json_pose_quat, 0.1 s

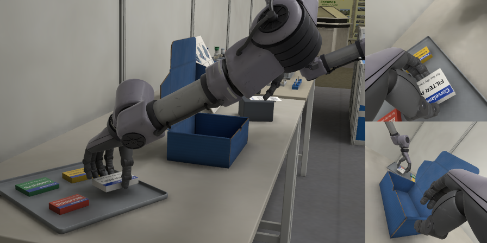R 229 -191 972, 20 46 -87, 36 79 50, 31, tips 15 24 125, 23 70 126, 5 69 126, -13 69 122, -33 71 110. L 339 404 858, -2 -9 -100, -94 33 -2, 50, tips 15 -17 124, 24 -82 126, 5 -82 125, -14 -83 122, -34 -77 109. Base. Camera -268 1232 1242, 46 -85 -24, -88 -48 3
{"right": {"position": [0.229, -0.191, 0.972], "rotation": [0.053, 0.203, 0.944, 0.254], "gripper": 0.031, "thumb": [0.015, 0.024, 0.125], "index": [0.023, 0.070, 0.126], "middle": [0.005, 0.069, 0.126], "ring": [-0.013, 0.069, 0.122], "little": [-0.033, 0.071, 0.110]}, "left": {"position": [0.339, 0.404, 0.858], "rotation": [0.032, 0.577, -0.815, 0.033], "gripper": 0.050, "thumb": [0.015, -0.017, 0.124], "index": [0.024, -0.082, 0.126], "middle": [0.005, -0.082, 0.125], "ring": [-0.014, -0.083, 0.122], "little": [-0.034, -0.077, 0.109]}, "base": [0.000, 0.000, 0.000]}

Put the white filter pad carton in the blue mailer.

{"right": {"position": [0.229, -0.190, 0.972], "ring": [-0.013, 0.070, 0.122], "little": [-0.033, 0.070, 0.110]}, "left": {"position": [0.338, 0.405, 0.885], "rotation": [0.033, 0.577, -0.816, 0.033], "gripper": 0.035, "thumb": [0.016, -0.036, 0.121], "index": [0.023, -0.071, 0.125], "middle": [0.005, -0.075, 0.125], "ring": [-0.014, -0.082, 0.122], "little": [-0.035, -0.077, 0.109]}}
